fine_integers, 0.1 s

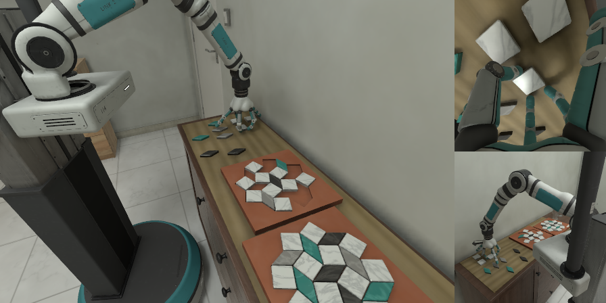R 567 307 830, 0 0 -100, 33 -94 0, 55, tips 0 -35 147, 113 -37 129, 21 29 146, -21 29 147, -112 -36 130. Base. Camera 486 -600 1315, 0 82 -57, 100 -4 -6
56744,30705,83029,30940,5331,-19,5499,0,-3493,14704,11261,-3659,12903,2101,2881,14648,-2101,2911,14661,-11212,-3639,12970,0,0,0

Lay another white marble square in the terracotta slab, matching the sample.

56729,30686,82329,30946,5331,11,4677,0,-3098,14702,11324,-3683,12959,1818,2506,14647,-1799,2510,14661,-11223,-3647,12948,-1,-9,0
